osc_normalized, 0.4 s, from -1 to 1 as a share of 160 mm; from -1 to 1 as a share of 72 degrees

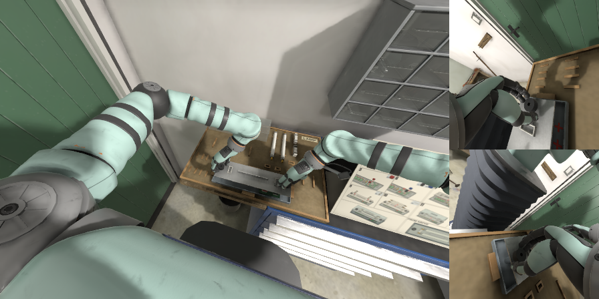R 365 -129 1047, 0 0 -100, -58 82 0, 32, tips 12 18 104, 20 62 105, 5 62 105. L 360 131 1049, 0 0 -100, 76 -65 0, 31, tips 13 -18 105, 20 -61 106, 5 -61 106. Base. Head 18 52. Camera 67 21 1562, 58 19 -79, 31 -95 0

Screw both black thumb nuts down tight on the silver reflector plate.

[-0.003, 0.003, 0.000, 0.002, 0.003, 0.629, 0.23, 0.000, 0.000, 0.000, -0.003, -0.010, -0.002, 0.003, -0.007, 0.001, -0.002, 0.003, 0.000, -0.002, 0.001, 0.625, 0.20, 0.000, 0.000, 0.000, 0.000, 0.000, 0.000, 0.000, 0.000, 0.000, 0.000, 0.000, 0.000, 0.000, 0.000]
